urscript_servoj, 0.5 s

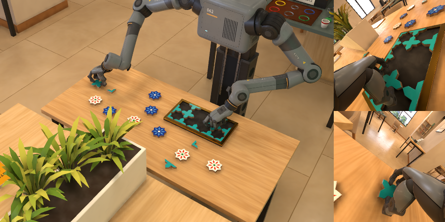R joints 8 69 -45 93 28 -76 126, 449 -547 7, 0 -1 -100, 2 -100 1, 19, tips 17 22 107, 26 72 109, 6 44 72, -13 40 64. L joints -19 50 -40 130 7 -47 27, 352 152 23, -2 -1 -100, -87 49 2, 23, tips 16 -20 108, 26 -73 109, 6 -45 63, -14 -43 56. Torso joints 736. Base. Camera 1612 747 1364, -60 -43 -67, -60 80 3
servoj([0.1483, 1.2097, -0.7768, 1.6148, 0.4954, -1.3308, 2.1937]) # right
rq_move(205) # right
set_thumb([0.017, 0.022, 0.107]) # right
set_index([0.026, 0.072, 0.109]) # right
set_middle([0.006, 0.044, 0.072]) # right
set_ring([-0.013, 0.040, 0.064]) # right
servoj([-0.3269, 0.8656, -0.7057, 2.2652, 0.1172, -0.8238, 0.4718]) # left
rq_move(195) # left
set_thumb([0.016, -0.020, 0.108]) # left
set_index([0.026, -0.073, 0.109]) # left
set_middle([0.006, -0.045, 0.063]) # left
set_ring([-0.014, -0.043, 0.056]) # left
set_torso([0.736])
set_base([0.000, 0.000, 0.0000])

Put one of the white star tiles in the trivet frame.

servoj([0.0949, 1.3347, -0.7506, 1.8582, 0.4940, -1.3662, 2.1782]) # right
rq_move(245) # right
set_thumb([0.018, 0.031, 0.105]) # right
set_index([0.026, 0.062, 0.106]) # right
set_middle([0.006, 0.044, 0.068]) # right
set_ring([-0.013, 0.041, 0.059]) # right
servoj([-0.0716, 0.9862, -0.7145, 2.2659, 0.4672, -0.8489, 0.3020]) # left
rq_move(155) # left
set_thumb([0.017, -0.009, 0.115]) # left
set_index([0.027, -0.084, 0.118]) # left
set_middle([0.006, -0.044, 0.073]) # left
set_ring([-0.013, -0.040, 0.065]) # left
set_base([0.000, 0.000, 0.0003])
